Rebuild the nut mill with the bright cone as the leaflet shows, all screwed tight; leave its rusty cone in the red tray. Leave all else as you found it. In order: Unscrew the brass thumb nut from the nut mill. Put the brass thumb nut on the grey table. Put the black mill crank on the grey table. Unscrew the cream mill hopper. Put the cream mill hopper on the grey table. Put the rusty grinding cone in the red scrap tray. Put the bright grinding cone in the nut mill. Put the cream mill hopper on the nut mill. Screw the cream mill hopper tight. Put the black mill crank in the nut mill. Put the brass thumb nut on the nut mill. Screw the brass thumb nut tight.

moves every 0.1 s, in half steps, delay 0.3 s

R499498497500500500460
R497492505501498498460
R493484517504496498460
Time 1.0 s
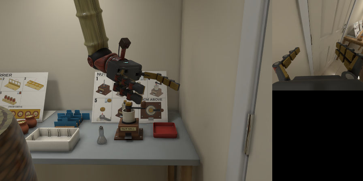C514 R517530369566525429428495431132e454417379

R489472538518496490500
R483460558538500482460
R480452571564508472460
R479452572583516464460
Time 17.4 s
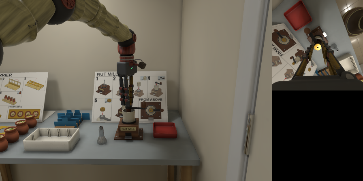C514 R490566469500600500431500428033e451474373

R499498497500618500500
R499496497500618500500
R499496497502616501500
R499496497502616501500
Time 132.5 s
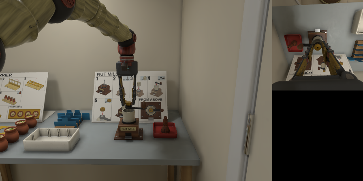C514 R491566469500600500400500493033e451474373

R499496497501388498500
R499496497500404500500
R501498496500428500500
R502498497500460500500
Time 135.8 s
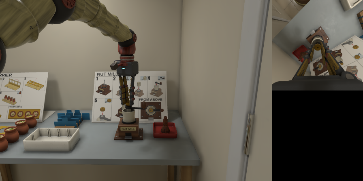C514 R490566469500600499428500569025e451474374

R502496497502616501500
R502496497500616500500
R502496497500616500500
R502496497501618498500
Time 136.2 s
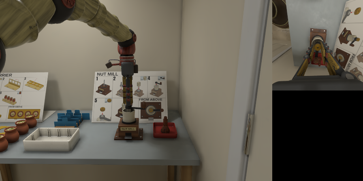C514 R490566469500600499501501600025e451474374

R502496497501618498500
R502496497500616500500
R502496497500604500500
R502496497500586500500
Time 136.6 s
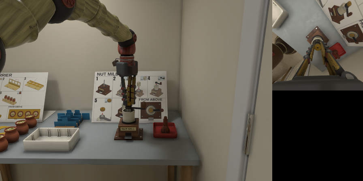C514 R490567469500600500582500558025e451474374

R502496497501556498510
R502496497501526498508
hold
hold
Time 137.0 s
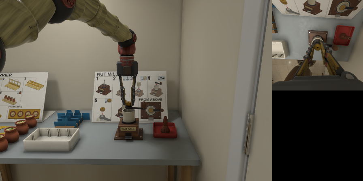C514 R490567469500600500600500499025e451474374

R502496497500500500500
hold
hold
hold
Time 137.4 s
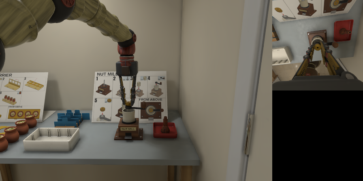C514 R491566469500600500599500487028e451474373

R499498497500486500500
R499498497500462500500
R499496497500432500500
R499496497500406500500
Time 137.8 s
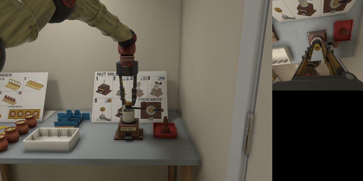C514 R491566469500600500599500488033e451474373

R501496496500390500500
R501496496500384500500
R499496497500384500500
R499496497500384500500
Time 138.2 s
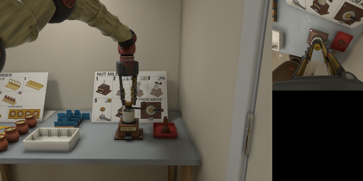C514 R491567469500600500592500540033e451474373

R499498497500384500500
R502496497500384500500
R501496498500384500500
R501496498500384500500
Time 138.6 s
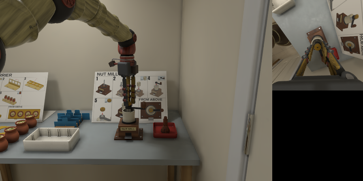C514 R491566469500600500533500594033e451474373

R499498497500384500500
R499496497501384498500
R499496497501384498500
R499496497500382500500
